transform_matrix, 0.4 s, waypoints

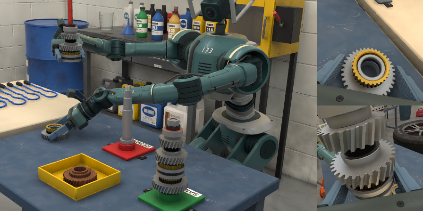R 623 -38 1053, 11 96 -26, 99 -12 0, 72. L 709 41 819, 76 -28 -58, -34 -94 1, 91. Base. Camera 1039 1483 1362, -43 -85 -29, -90 44 4
right matrix: 0.036 0.993 0.114 0.623 0.260 -0.119 0.958 -0.038 0.965 -0.005 -0.262 1.053; gripper: 0.072
left matrix: 0.549 -0.342 0.762 0.709 -0.191 -0.940 -0.284 0.041 0.814 0.011 -0.581 0.819; gripper: 0.091
base: 0.000 0.000 0.000

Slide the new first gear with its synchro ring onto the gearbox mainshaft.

right matrix: 0.032 0.993 0.115 0.620 0.254 -0.120 0.960 -0.038 0.967 -0.001 -0.256 1.059; gripper: 0.062
left matrix: 0.567 -0.204 0.798 0.693 -0.109 -0.979 -0.173 0.066 0.817 0.011 -0.577 0.895; gripper: 0.081
